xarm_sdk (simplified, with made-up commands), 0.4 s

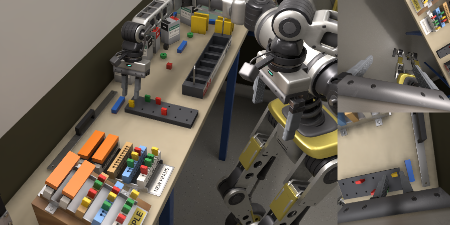R 472 -265 934, 16 20 -97, 77 -63 -1, 32. L 298 272 1222, 0 0 -100, 0 -100 0, 110. Base. Camera 688 782 1735, -24 -73 -64, -95 32 0
right.set_servo_cartesian([472.0, -264.8, 934.1, -179.7, -15.0, 50.7])
right.set_gripper_position(246)
left.set_servo_cartesian([298.1, 271.6, 1221.6, 180.0, 0.0, 0.0])
left.set_gripper_position(850)
base.move(0.0, 0.0, 0.0)

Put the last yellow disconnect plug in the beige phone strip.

right.set_servo_cartesian([471.6, -265.9, 928.8, -179.8, -14.8, 50.5])
left.set_servo_cartesian([298.2, 271.8, 1221.4, 180.0, 0.0, 0.0])
